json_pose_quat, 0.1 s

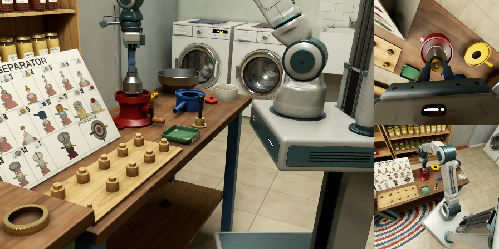R 555 -213 192, -1 0 -100, 15 -99 0, 29. Base. Camera 452 1053 451, -7 -94 -34, -100 6 3
{"arm": {"position": [0.555, -0.213, 0.192], "rotation": [0.000, 0.997, 0.077, -0.003], "gripper": 0.029}, "base": [0.000, 0.000, 0.000]}

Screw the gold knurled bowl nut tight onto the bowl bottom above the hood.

{"arm": {"position": [0.553, -0.212, 0.194], "rotation": [0.002, 0.985, -0.170, -0.006], "gripper": 0.025}}
